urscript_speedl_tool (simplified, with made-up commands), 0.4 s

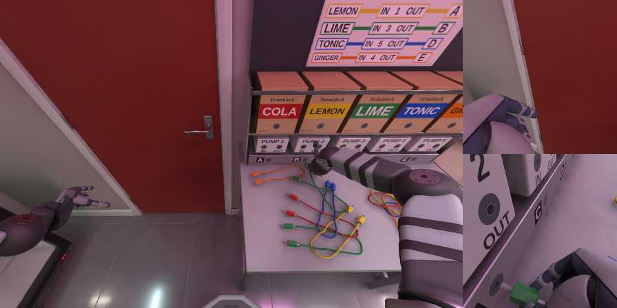R 366 606 521, -27 70 66, 92 38 -2, 6, tips 11 26 105, 14 52 105, 5 38 54, -9 36 47. L -406 456 273, 37 77 53, 82 0 -58, 61, tips 13 11 103, 13 -89 104, 5 -37 63, -9 -34 56. Base. Head 0 45. Camera 649, 0 71 71, 100 0 0

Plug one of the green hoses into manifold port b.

right: speedl(in_tool([0.002, 0.001, 0.003, -0.01, -0.12, 0.01]), a=5)
right: rq_move(255)
right: set_thumb([0.001, 0.016, -0.006])
right: set_index([0.001, -0.018, -0.008])
right: set_middle([0.000, 0.000, 0.000])
right: set_ring([0.000, 0.000, 0.000])
left: speedl(in_tool([0.000, 0.000, 0.000, 0.00, 0.00, 0.00]), a=5)
left: rq_move(62)
left: set_thumb([0.000, 0.000, 0.000])
left: set_index([0.000, 0.000, 0.000])
left: set_middle([0.000, 0.000, 0.000])
left: set_ring([0.000, 0.000, 0.000])
set_base([0.000, 0.000, 0.000])
set_head([0.00, 0.00])
